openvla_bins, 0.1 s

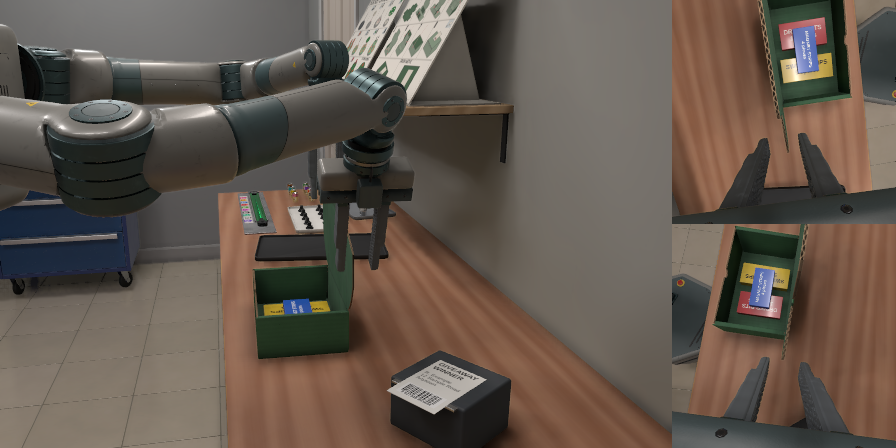R 32 55 945, -6 82 56, 99 -4 15, 40. L -19 -65 1256, 0 96 27, -99 4 -15, 39. Base. Camera 1298, -1 -96 -27

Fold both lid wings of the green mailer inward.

127 132 131 128 128 128 80 128 132 129 128 128 128 79 128 128 128
